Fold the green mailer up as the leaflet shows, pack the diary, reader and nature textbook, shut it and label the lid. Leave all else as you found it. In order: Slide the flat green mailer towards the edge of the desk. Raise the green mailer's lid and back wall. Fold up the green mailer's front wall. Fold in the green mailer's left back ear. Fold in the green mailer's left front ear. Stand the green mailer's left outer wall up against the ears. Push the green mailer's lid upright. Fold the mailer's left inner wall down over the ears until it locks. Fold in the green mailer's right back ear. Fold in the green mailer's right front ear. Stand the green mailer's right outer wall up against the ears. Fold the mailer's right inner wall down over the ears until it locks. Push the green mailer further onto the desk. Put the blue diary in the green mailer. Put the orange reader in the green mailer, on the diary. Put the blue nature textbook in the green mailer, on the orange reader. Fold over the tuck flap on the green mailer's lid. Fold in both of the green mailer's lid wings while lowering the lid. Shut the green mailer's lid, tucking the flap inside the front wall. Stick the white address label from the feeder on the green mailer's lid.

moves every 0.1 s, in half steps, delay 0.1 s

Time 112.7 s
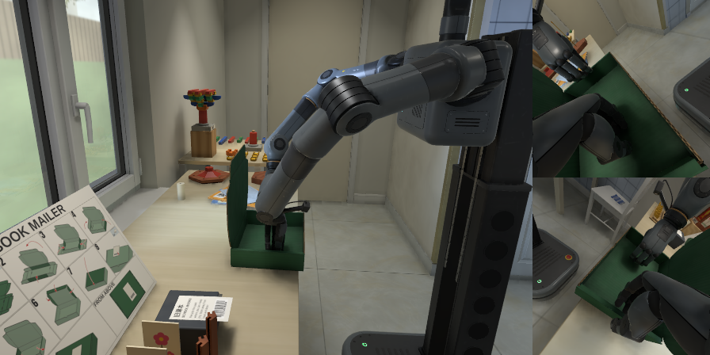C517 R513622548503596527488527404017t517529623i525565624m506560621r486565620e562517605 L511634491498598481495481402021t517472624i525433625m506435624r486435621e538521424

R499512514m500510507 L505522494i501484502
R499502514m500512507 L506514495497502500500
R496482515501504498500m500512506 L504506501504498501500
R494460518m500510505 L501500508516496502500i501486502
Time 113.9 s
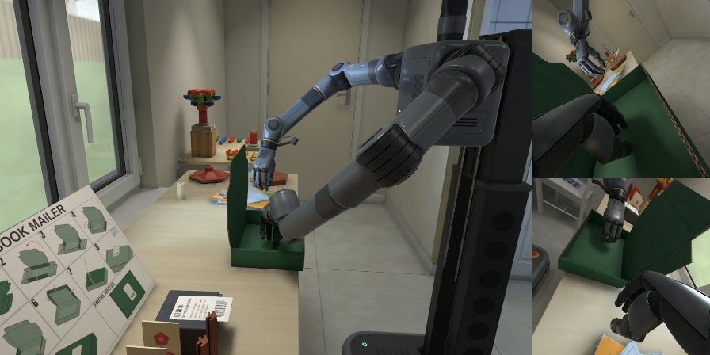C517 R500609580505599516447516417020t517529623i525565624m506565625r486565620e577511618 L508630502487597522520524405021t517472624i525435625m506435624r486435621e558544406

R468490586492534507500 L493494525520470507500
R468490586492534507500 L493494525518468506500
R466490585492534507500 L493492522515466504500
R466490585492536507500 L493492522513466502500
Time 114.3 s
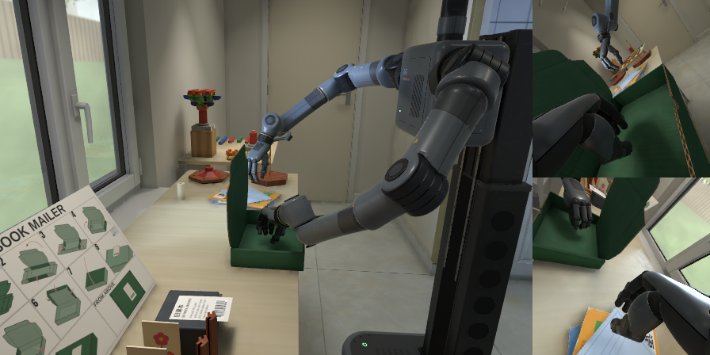C517 R494607596504599509429509430020t517529623i525565624m506565625r486565620e581512619 L506628507478593529538536415021t517472624i525435625m506435624r486435621e568554406

R467490583492534507500 L495494524512466501500
R467488583492534507500 L495494524509466502500
R468490579495532506500 L495492524507466500500
R472492574495530506500 L495492524506464499500
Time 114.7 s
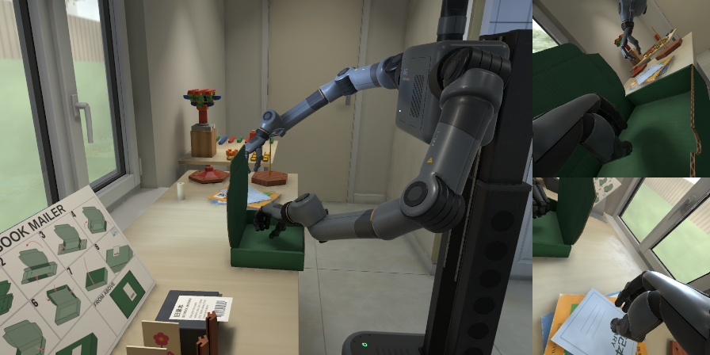C517 R486604614501600502413502451020t517529623i525565624m506565625r486565620e583515620 L504626512470591530558542431021t517472624i525435625m506435624r486435621e580565411

R476492562495526506500 L495492524502464497500e527530543
R481494548496520505500 L495492524501464496500e516522545
R488496526498512503500 L489498522500468497500
R496498509 L481508518500476497500
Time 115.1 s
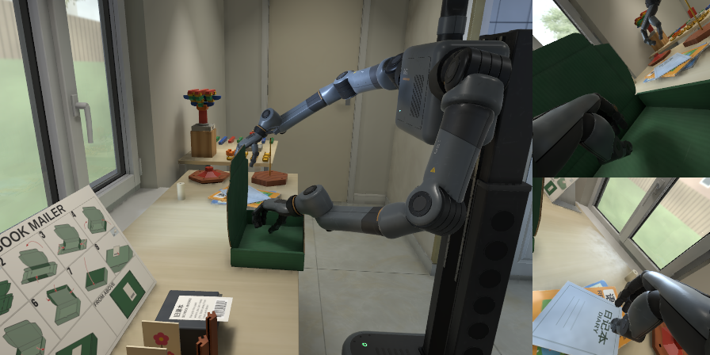C517 R481603627497600499405497468020t517529623i525565624m506565625r486565620e581519618 L502625517465591521577541452021t517472624i525435625m506435624r486435621e588573424

L472524511500486497500
L461536505498494499500
R500500500 L454536505
L454524505
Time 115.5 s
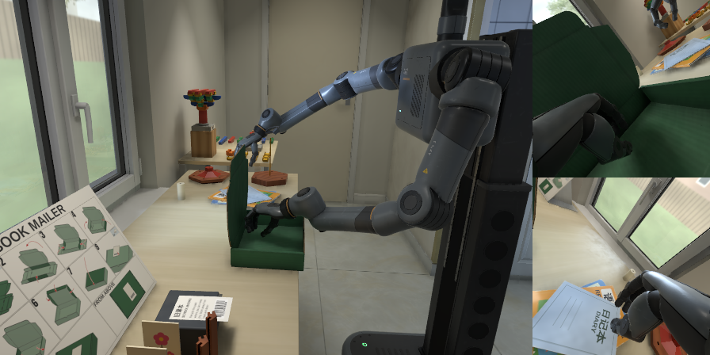C517 R481603627497600499405497468020t517529623i525565624m506565625r486565620e581519618 L495630519464592518581540457021t517472624i525435625m506435624r486435621e586574431

L455512503
L453504502
L450504503e466488525
L450504503r500499500e466486525
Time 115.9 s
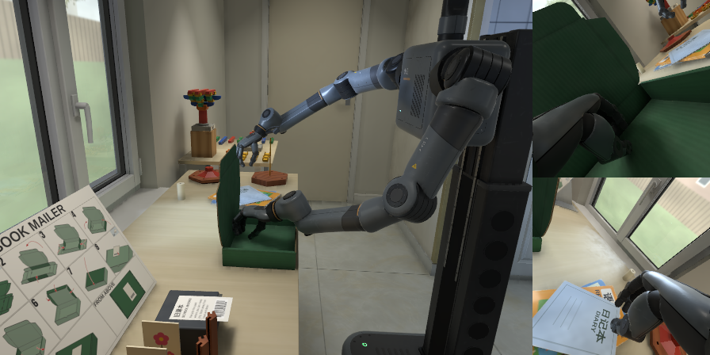C517 R481602627496600499405496468020t517529623i525565624m506565625r486565620e581519618 L485632520464592518581540457019t517471623i525435625m506435624r486435621e580573438

L452502504e469486527
L452502504e471486531
L469496501e481490516
L497484498t500503500r500498500e494496488
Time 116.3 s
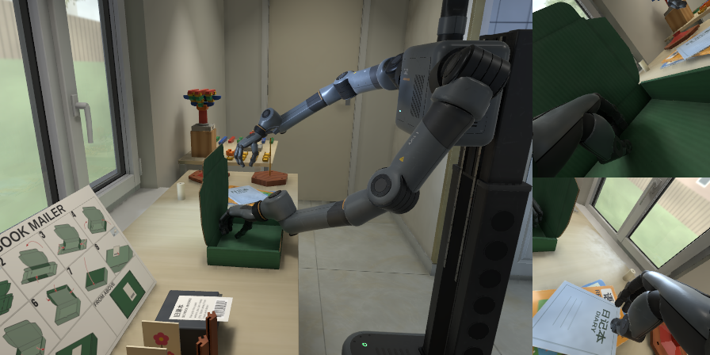C517 R481603627497600499405497468020t517529623i525565624m506565625r486565620e581519618 L474632520464592518581540457019t517470623i525435625m506435624r486435621e572569444

L522462497502500501500t500503500e505500456
L542440497t500501500e508500436
L551426496t500499500r500501500e509496432
L554422495e508492436
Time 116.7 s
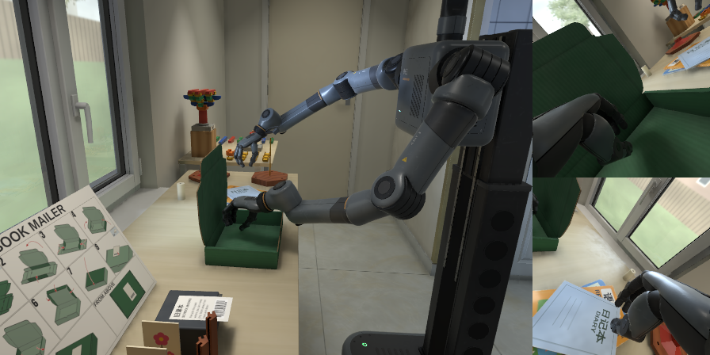C517 R481603627497600499405497468020t517529623i525565624m506565625r486565620e581519618 L480623520464591519581541457021t517473623i525435625m506435624r486434621e573569436

L550426480500500503500e514492435
L544436458502502504500
L539446435504504508500
L533456417507504510500
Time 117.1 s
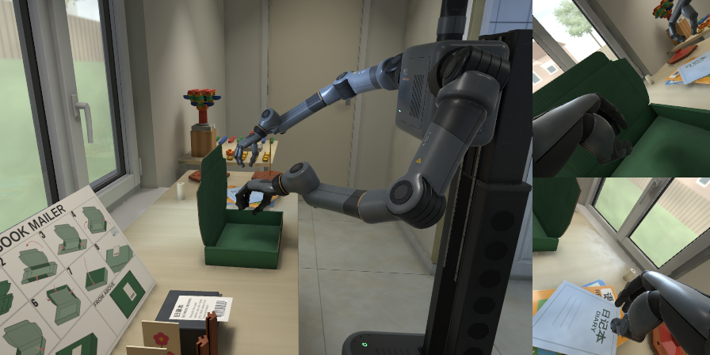C517 R481603627497600499405497468020t517529623i525565624m506565625r486565620e581519618 L492606511461590521579544457020t517471623i525435625m506435624r486435621e579567416

L532462409509504512500
L530462407508504513500e569478422
L532464409508504513500e575474431
L531464406508504513500
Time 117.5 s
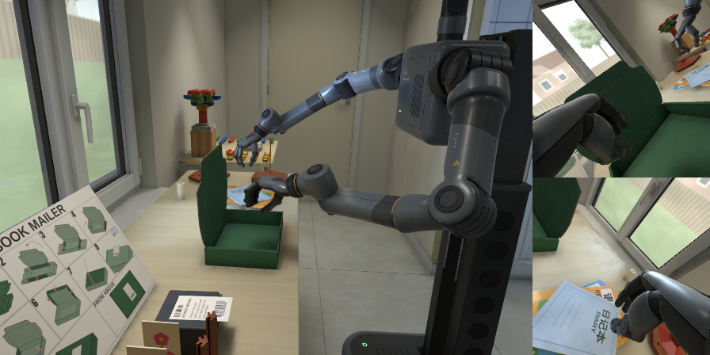C517 R481603627497600499405497468020t517529623i525565624m506565625r486565620e581519618 L499598492454584527573554458020t517471623i525435625m506435624r486435621e594562399

L531462406508504513500
L531462406508504513500
L532464409508504513500
L533466407508504513500
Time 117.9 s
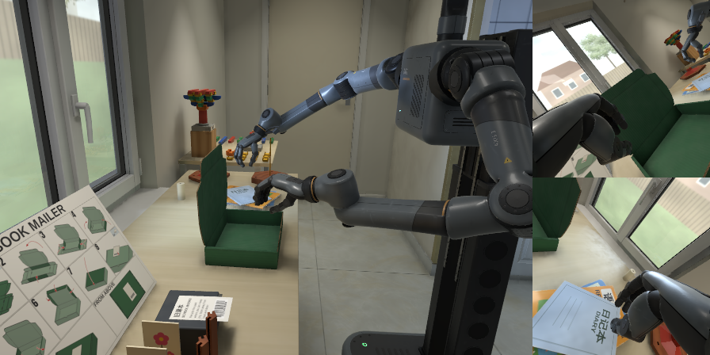C517 R481603627497600499405497468020t517529623i525565624m506565625r486565620e581519618 L506589472447578534566563459020t517471623i525435625m506435624r486435621e617558393

L531466406508504513500
L531464406508504513500
L531464403509504512500
L531466406507504510500
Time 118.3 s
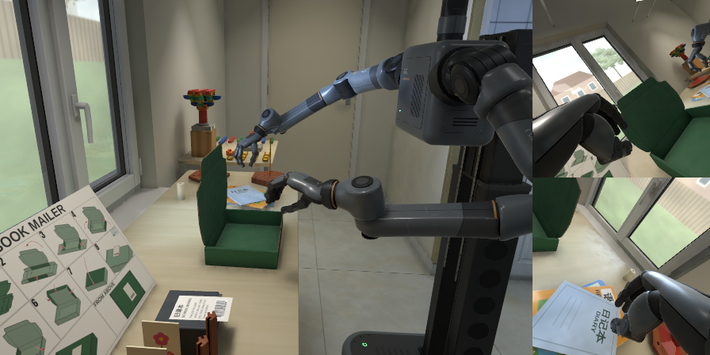C517 R481603627497600499405496468020t517529623i525565624m506565625r486565620e581519618 L512580452441570541558571461020t517471623i525435625m506435624r486435621e636556396

L528470416506504512500
L522476434506502509500
L513486457504500505500
hold
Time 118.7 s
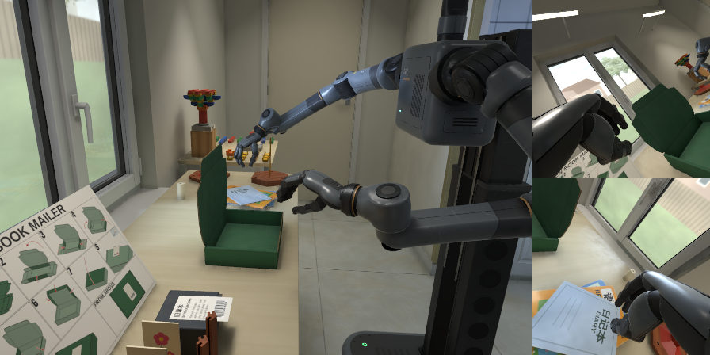C517 R481603627497600499405497468020t517529623i525565624m506565625r486565620e581519618 L517574438438564544552577463020t517471623i525435625m506435624r486435621e644553398

hold
L500500500
R500500500
hold
R503498500 L503498500
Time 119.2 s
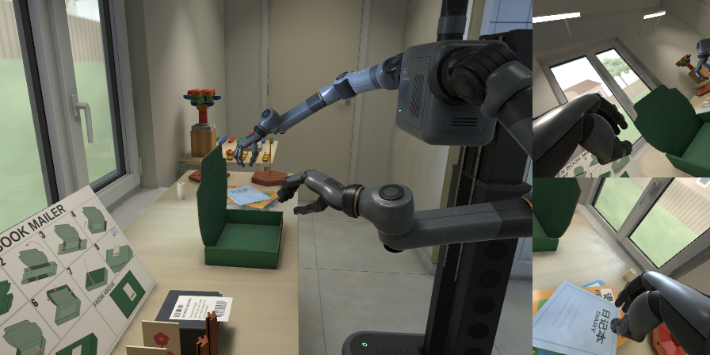C517 R481603627497600499405497468020t517529623i525565624m506565625r486565620e581519618 L517574438438564544552577463020t517471623i525435625m506435624r486435621e644553398

hold
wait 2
Rt502500500i500503501
Rt522507500i501514502m500510503r500503501
Rt544527489i504545495m500534505r499516504
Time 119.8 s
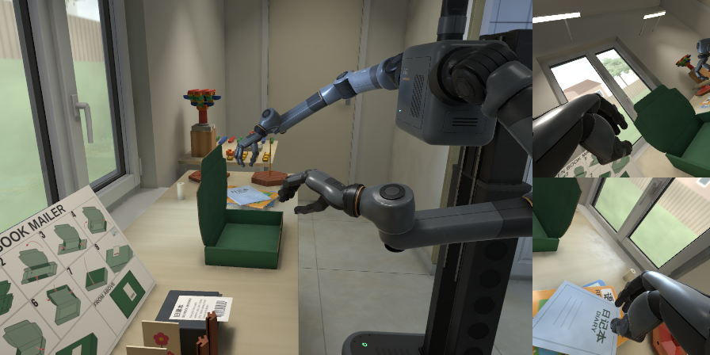C517 R481603627497600499405497468020t517529623i525565625m506565625r486565620e582519618 L517574438438564544552577463020t517471623i525435625m506435624r486435621e644553398

Rt549546473i507567478m500565493r496545499
Rt529557459i506556475m500572477r493568482
Rt501551460i504532479m500549476r494561473
Rt487532475i502513489
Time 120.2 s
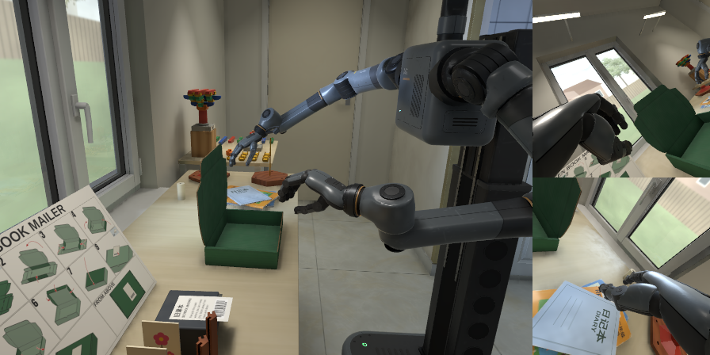C517 R481603627497600499405497468041t572570600i532628610m506626622r482609621e582519618 L517574438438564544552577463020t517471623i525435625m506435624r486435621e644553398

Rt489514490i501507493m500509491
Rr500502497
R502502501t496503498m500504496r500500499 L500502500e499508504
R502512501t497502499i500499500m500502498r500500499e499508502 L500512500e499518504
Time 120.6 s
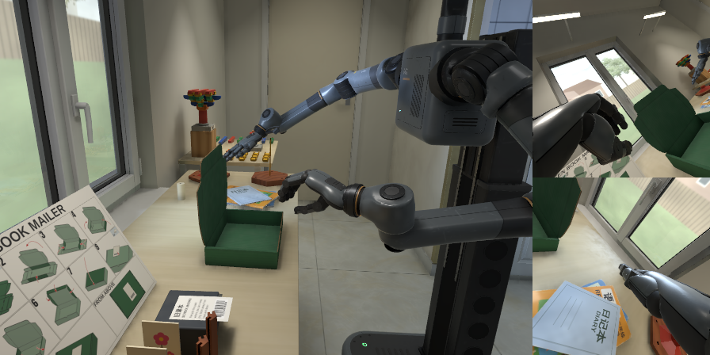C517 R481602627497600499405497468029t561601575i533641599m506651603r478644598e581519618 L517574438438564544552577463020t517471623i525435625m506435624r486435621e644553398

R501528498i500499500e497522500 L500528500e499530502
R498542499i500503496e498538499 L500542500e499540502
R500552500e497550498 L500552500e499546504
R500550500e498548499 L500550500e499544504
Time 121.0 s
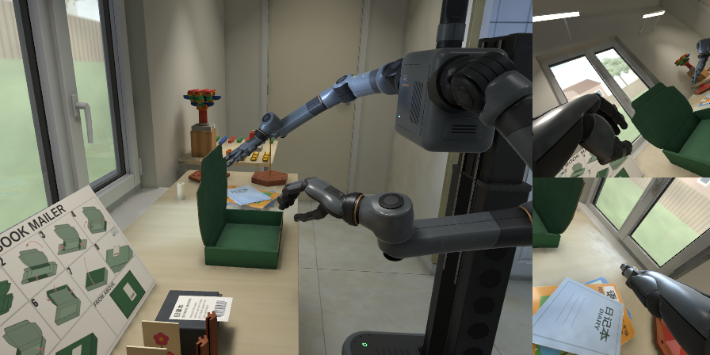C517 R481608627497600499405497468026t558603574i533638603m506653601r478644597e581524618 L517580438438564544552577463020t517471623i525435625m506435624r486435621e644559399

R500540500e500540500 L500540500e500540500
R500538500e500540500 L501540498e498540499
R500540500e500540500 L501540498e500540500
R501540498e500540500 L500540500e500540500
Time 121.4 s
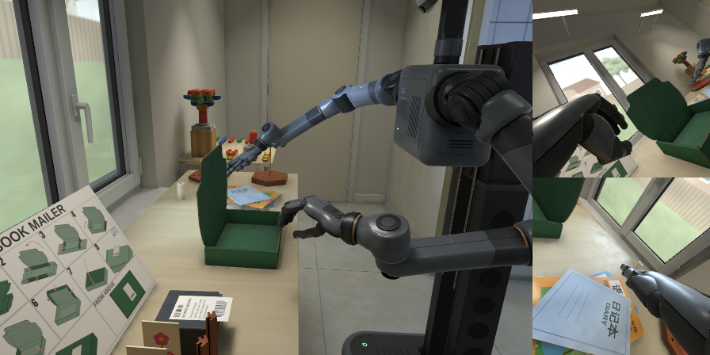C517 R481618627497600499405496468027t558603574i533640601m506653601r478644597e581533618 L517590438437564544552577463020t517471623i525435625m506435624r486435621e644569399

R500530500e503534502 L500530500e501536496
R502516501e502520504 L500516500e500524493
Re503506502
R500498500
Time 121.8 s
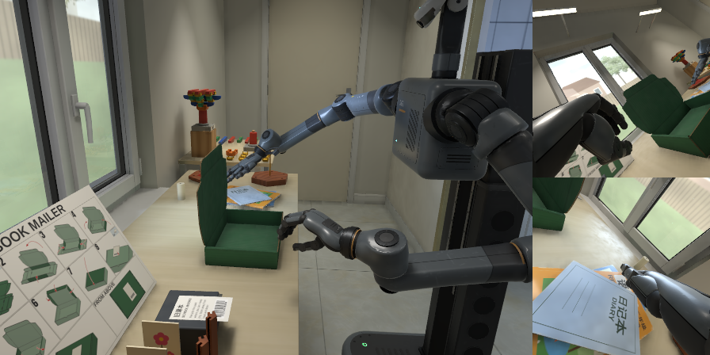C517 R481625627497600499405497468027t558603574i533640601m506653601r478644597e581540618 L517597438438564544552577463020t517471623i525435625m506435624r486435621e644576399

hold
hold
R498518499
R497534498500500497500
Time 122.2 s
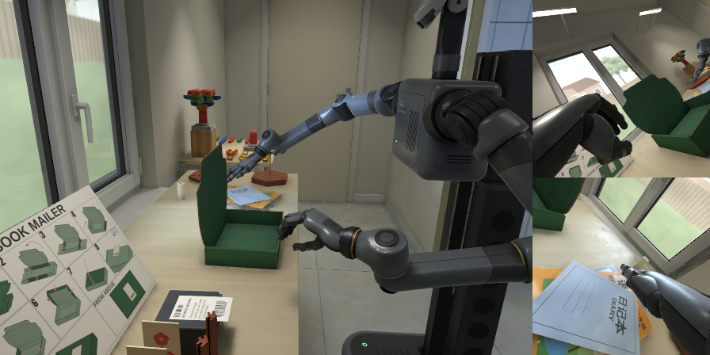C517 R481625627497600499405497468027t558603574i533640601m506653601r478644597e581540619 L517597438438564544552577463020t517471623i525435625m506435624r486435621e644576399

R497552498 L500500500
R497562500
R500558500
R500544500
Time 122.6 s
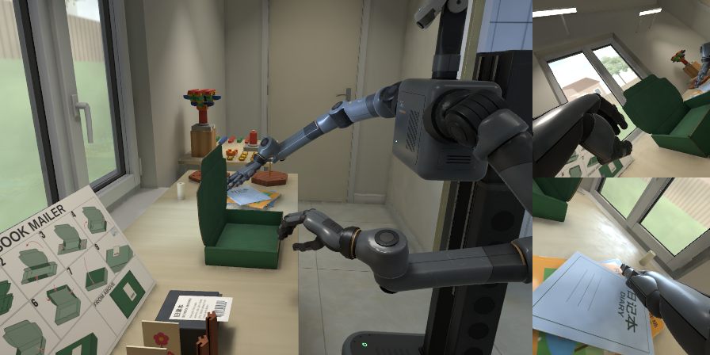C517 R480635627498600499405498468027t558603574i533640600m506653601r478644597e578549614 L517597438438564544552577463020t517471623i525435625m506435624r486435621e644576399

R500530500i500503496
R504528501i500498502r500499501
R503526500i500500499r500499502
Ri500500499m500498503
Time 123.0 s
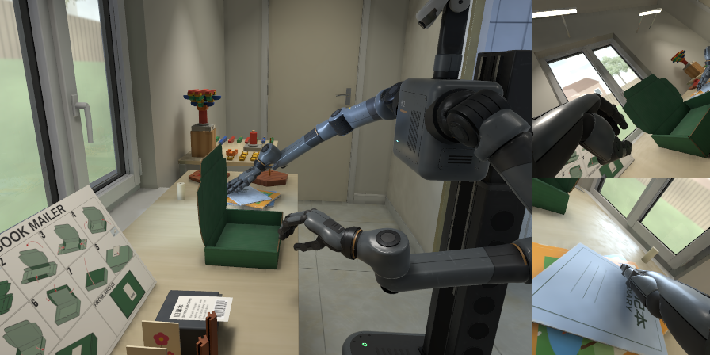C517 R480640627495600498405494468029t558603574i533643596m506654599r478645595e577554611 L518597437437564545552577463020t517471623i525435625m506435624r486435621e644576399

Ri500500499
Ri500499500m500497504
Ri500497502
R510516497i500499499
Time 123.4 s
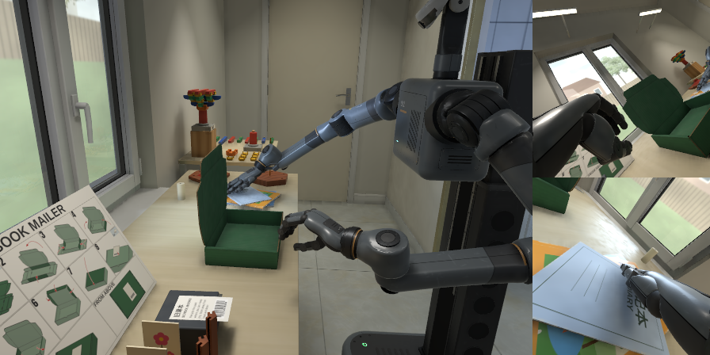C517 R480641627493600498406493468030t558603574i533644595m506655599r478646595e578555611 L518597438437564545552577463020t517471623i525435625m506435624r486435621e644576399

R520516497i500496502m500496505
R538516493503500490500i500499499r500497503
R557514488i500498499
R570512487i500501497m500495506r501495506
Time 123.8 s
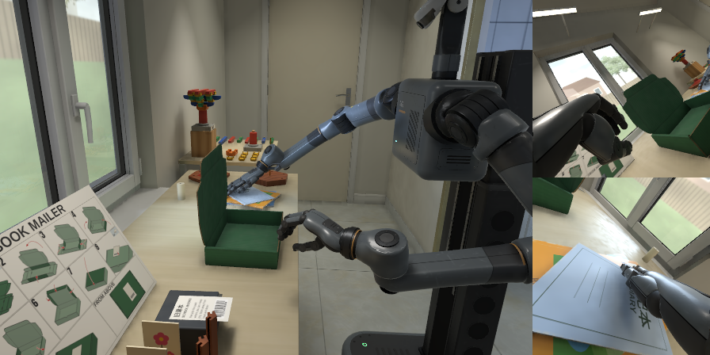C517 R486641625494600499405494469031t558603574i533643594m506656597r478647593e584551617 L517597438437564544552577463020t517471623i525435625m506435624r486435621e644576399

R575512487i500500499r501494507
R575512487i500502500m500494507r501493508
R576512485m500493508r501492508 L499500502
R576514485i500500502m500492509r501492509
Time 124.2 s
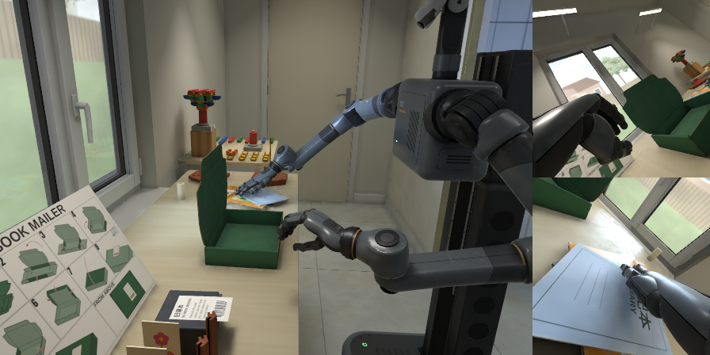C517 R499641624494600500405494469031t558603574i534645593m506656598r478646594e594546622 L518597438437564544552577463020t517471623i525435625m506435624r486435621e644576399

R576514485i500497504m500492509r501493508
R576516485m500491510
R575516484m500491510r501492508
R568516486m500490510r501492509
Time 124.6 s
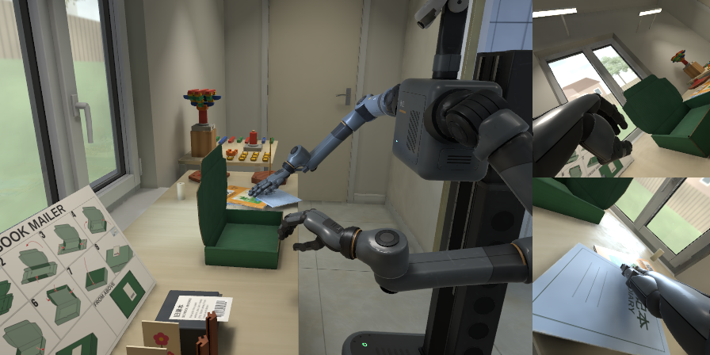C517 R513641621494600499405494469030t558603574i533643595m506655600r478645595e606542626 L518597438438564545552577463020t517471623i525435625m506435624r486435621e644576399

R554518491
R535518494i500499501
hold
Rm500491510r501492508
